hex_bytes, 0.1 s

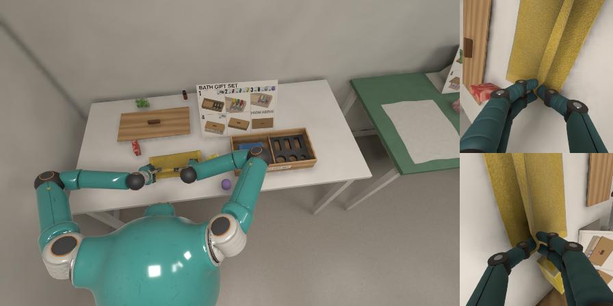R -200 1062 538, -6 82 58, 0 -58 82, 0, tips 0 -8 147, 12 7 148, -12 7 148. L -415 1061 509, -6 82 57, 35 55 -76, 0, tips 0 9 145, 12 -5 146, -12 -4 147. Base. Camera 1101, -1 86 50, 100 2 0

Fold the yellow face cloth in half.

8017F9804800800800FFF800800800800800800800800800800800800800800800FFF800800800800800800800800800800800800
